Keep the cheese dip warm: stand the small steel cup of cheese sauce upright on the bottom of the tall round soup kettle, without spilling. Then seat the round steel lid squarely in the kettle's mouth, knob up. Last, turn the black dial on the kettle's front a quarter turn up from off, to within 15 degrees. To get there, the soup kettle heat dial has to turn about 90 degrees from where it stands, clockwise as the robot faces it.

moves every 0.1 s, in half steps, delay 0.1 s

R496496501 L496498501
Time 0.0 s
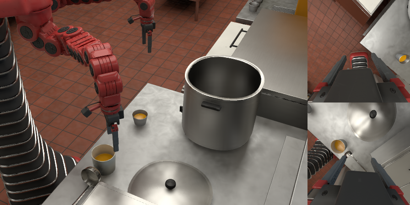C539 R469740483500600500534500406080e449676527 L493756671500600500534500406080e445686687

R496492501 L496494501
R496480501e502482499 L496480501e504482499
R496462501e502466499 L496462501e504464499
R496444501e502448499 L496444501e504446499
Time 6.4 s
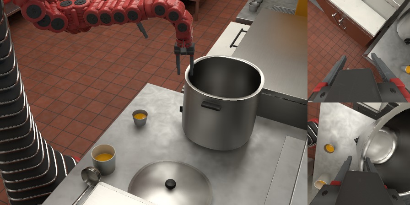C539 R537740589508600499598492482044e482670599 L489747691542590504531490406080e425706661

hold
R494496500499500498460
R494496502499500498460
R496496501500500500460
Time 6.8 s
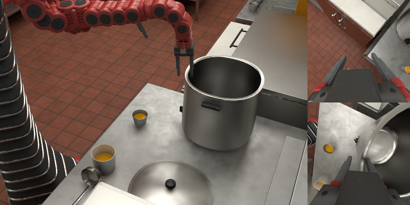C539 R537741588509600499598491481039e482671599 L489747691542590504531490406080e425706661

R492498503501500502467
hold
hold
hold
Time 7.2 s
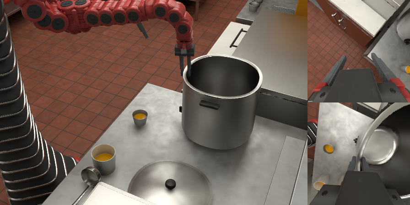C539 R538741589509600499598491481017e482670599 L489747691542590504531490406080e425706661

hold
hold
hold
hold
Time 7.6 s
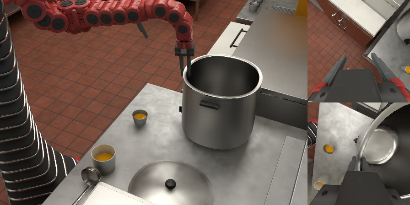C539 R538741588509600499598491481017e482670599 L489747691542590504531490406080e425706661

R490488501
R488480502
R476478504498500501500 L494496502
R462478507499500503500e487488517 Le504500505
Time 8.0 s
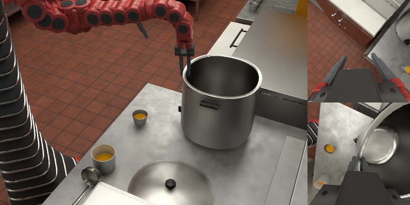C539 R537740588507600499598493481017e482670599 L490747691542591504531490406080e425706661

R443480514500498506500e480478526
R428480517501500510500e476472528 Le506502504
R414482520502498512500
R410482521502500516500
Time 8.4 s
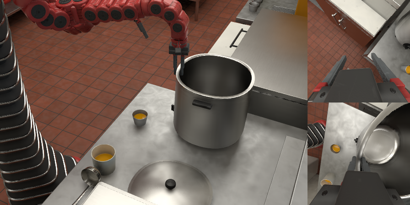C539 R526740590502600500598498481017e477668604 L489747691542590504531490406080e425706661

R414484520502500516500
R419482518503498516500e479494520 Le502502506
R435484514503498514500e488488513 Le502502506
R447486512503498514500e496488508 Le503502508
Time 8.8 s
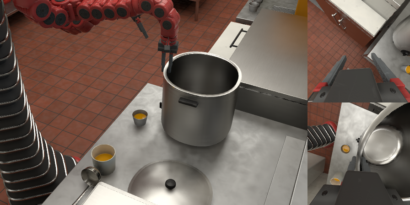C539 R515738592495600501598505481017e471669608 L489747691542591504531490406080e425706661

R458496513501500510500e496500508 Le503502508
R461512509501500508522e494508506 Le503502508
R471512508
R482504504501500504500
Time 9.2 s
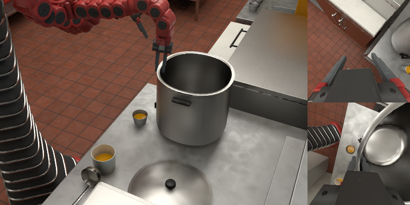C539 R508740594491600502598509481032e467670610 L489747691542590504531490406080e425706661

R494500502
hold
hold
hold
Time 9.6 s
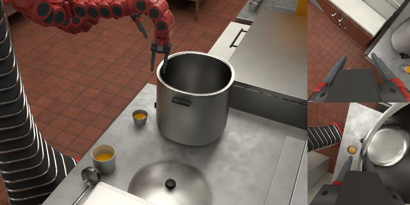C539 R507741594490600502598510481040e468670610 L489747691542590504531490406080e425707661

hold
R498478501
R502460499500500500540
R506444487499502498500
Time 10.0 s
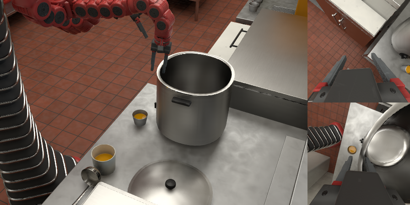C539 R507739594490599502598510481040e468670610 L489747691542590504531490406080e425706661

R508440470499502496500
R510444437497506492500
R511450405494510489500
R513460379493512486500
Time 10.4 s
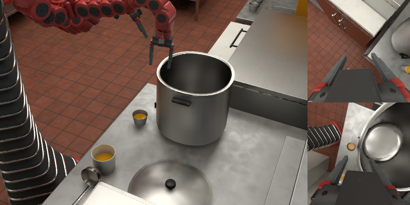C539 R510728585495600501597506478080e469664605 L489747691542590504531490406080e425706661

R513468368490512484500
R512480366490512484500e502488427 Le503500503
R512494366488514483500e499498430 Le502500506
R511516373488512483500e495524432 Le502500506
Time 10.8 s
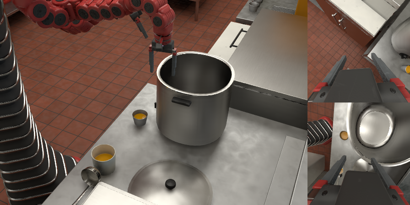C539 R513724562503600496595496471080e470662592 L489747691542590504531490406080e425706661

R513532379485512482500e491542438 Le502500506
R506540409488508485500e489542455 Le502500506
R503538437491506486500e486550467 Le502500506
R499532462494502489500e484570465
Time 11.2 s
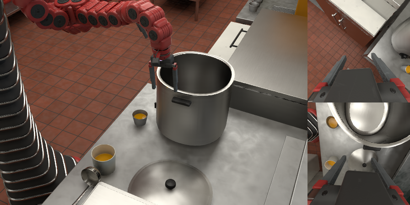C539 R515730545511599489593486466080e469667583 L489747691542590504531490406080e425706661

R496532472495500491500e478586457
R495534474495500493500e478584448
R493538475495500493500e471582440
R485546480499498496500e460582429
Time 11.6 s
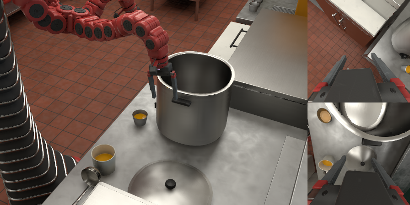C539 R515736538516598485592480466080e463683574 L489747691542590504531490406080e425706661

R476554487499496496500e453580427
R471558491e449572433
R464562500501496497500e443568435
R446576515504494501500e430574427
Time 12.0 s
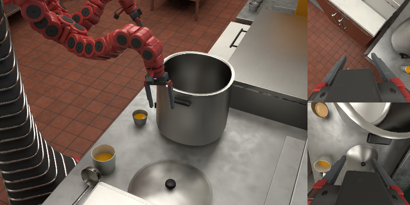C539 R512745536518597484592478468080e457693564 L489747691542590504531490406080e425706661

R428586536506490504500e422578430
R416590557508490506500
R416584574509488507500
R422576585509488507500
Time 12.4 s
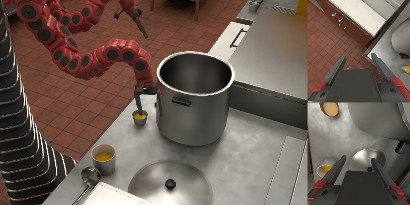C539 R498762544516598487594481473080e440708551 L489747691542590504531490406080e425706661

R429568595508488510500
R441562603509486507500
R454556611508486504500
R465552618506484500500e487538536
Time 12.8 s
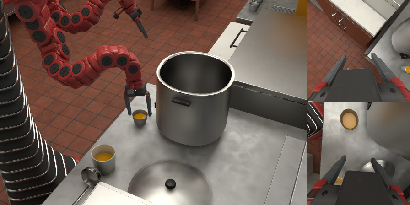C539 R488773559513599491597486479080e434715552 L489747691542590504531490406080e425706661

R477544621506484498500
R485538613508484497500
R492530598507488495500
R496522573507492495500
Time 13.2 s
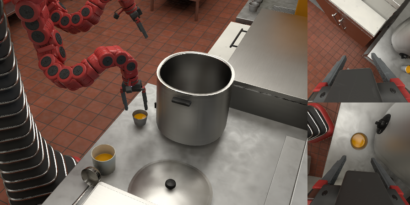C539 R484782581514599496598485489080e431723560 L489747691542590504531490406080e425706661

R498512547505494496500
R496504525
R497500510
hold
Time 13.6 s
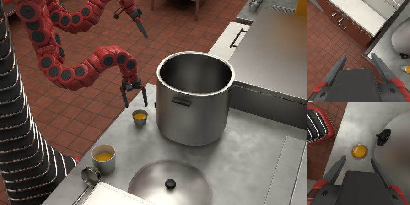C539 R484784587516599499598484491080e431725563 L489747691542590504531490406080e425706661

hold
hold
hold
hold
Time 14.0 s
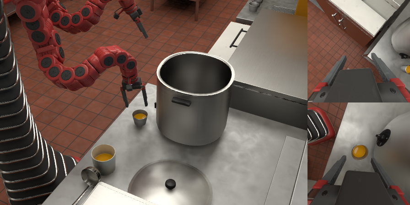C539 R484784587516599499598484491080e431725563 L489747691542590504531490406080e425706661

R497498499
hold
hold
hold
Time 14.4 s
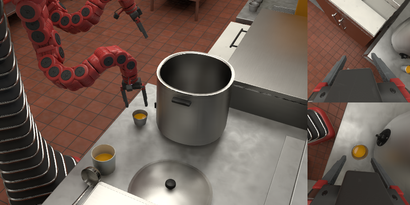C539 R484784587516599499598484491080e431725563 L489747691542590504531490406080e425706661

R501512504
R506526506
R511542507
R511548507
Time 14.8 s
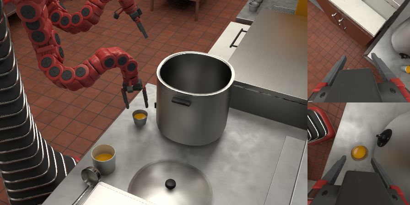C539 R485789588515599499598485491080e432727564 L489747691542590504531490406080e425706661

R513548506
R510546503
R507544502
R507542502
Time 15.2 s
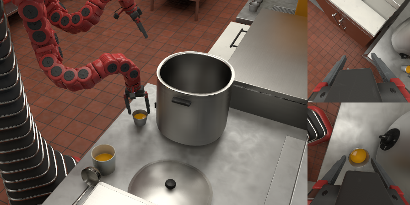C539 R487797588515599499598485491080e432731566 L489747691542590504531490406080e425706661

R504538501
R503532501
R501518504
R501508502
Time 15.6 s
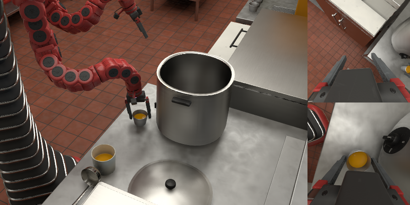C539 R488804588516599499598484491080e432735568 L489747691542590504531490406080e425706661

hold
hold
hold
R496496501500500500484
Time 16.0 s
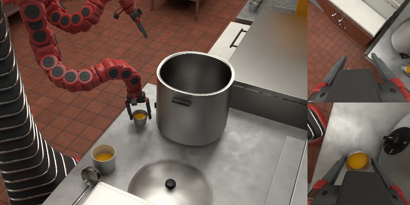C539 R488804588516599499598484491080e432735569 L489747691542590504531490406080e425706661

hold
hold
R497498499
hold
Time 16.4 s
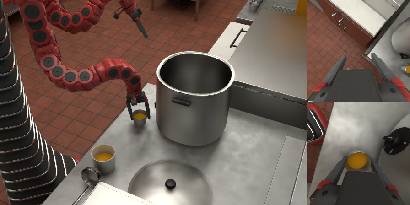C539 R488804588516599499598484491070e432735569 L489747691542590504531490406080e425706661

hold
R498498501
R498498501500500500490
hold
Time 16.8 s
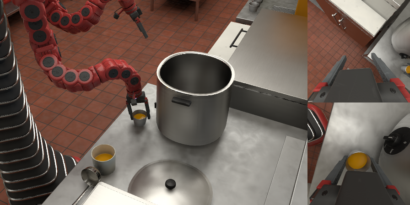C539 R488804588516599499598484491070e432735568 L489747691542590504531490406080e425706661

hold
hold
hold
R498480501
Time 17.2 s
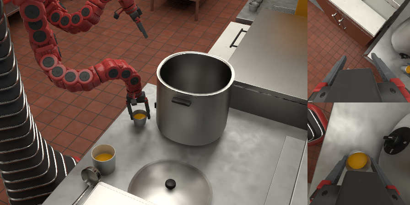C539 R488804588516599499598484491070e432735568 L489747691542590504531490406080e425706661

R498462501
R500438494
R501426485500502500500
R503432454500504500500
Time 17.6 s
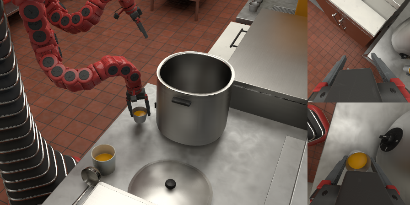C539 R488798588516599499598484491070e432732567 L489747691542590504531490406080e425706661

R506448421500506500500
R512468390500506500500e498482452
R511478373500508500500
R510480365500510500500
